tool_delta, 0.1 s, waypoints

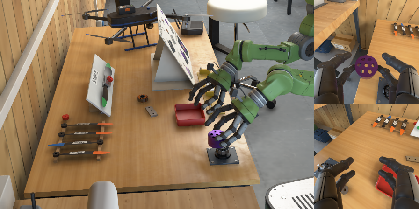R 119 876 1608, -66 64 -40, -52 0 86, 60, tips 18 -38 147, 18 38 147, -18 38 147, -18 -38 147. L 148 824 1323, -78 60 -21, -27 -1 96, 71, tips 19 44 147, 18 -44 147, -18 -34 150, -18 34 149. Base. Camera 994, -2 48 88, 100 4 0

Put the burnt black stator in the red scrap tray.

R511394514519503486499t500500500i500500500m500500500r500500500 L514482501503500498501t500500500i500499500m500512498r500488498 B500500500
